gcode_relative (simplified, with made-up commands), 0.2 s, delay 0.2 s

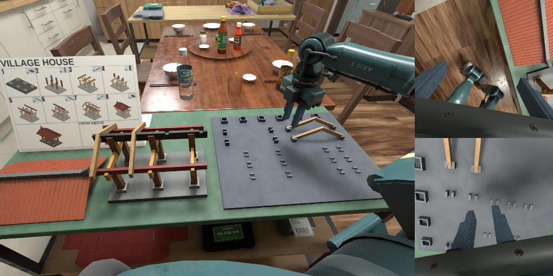R 427 -479 127, 0 0 -100, -100 0 0, 26. L 410 312 278, 1 0 -100, 58 -82 0, 110. Base. Head -26 43. Camera 104 -36 498, 66 -32 -68, -44 -90 0

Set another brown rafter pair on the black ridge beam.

T1 G91 G1 X-10.5 Y-46.1 Z-11.9 A0.3 B0.1 C-7.2 S26.0
